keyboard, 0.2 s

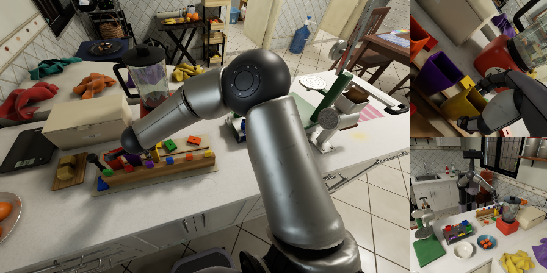R -196 481 334, 0 100 0, -22 0 98, 44, tips 13 11 105, 20 67 105, 6 67 106, -8 34 55. Base. Head -16 50. Camera 563, 0 77 64, 100 0 0

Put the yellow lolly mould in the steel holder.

> x9 thumb 1 5 0 index 0 -5 0 middle 0 -6 0
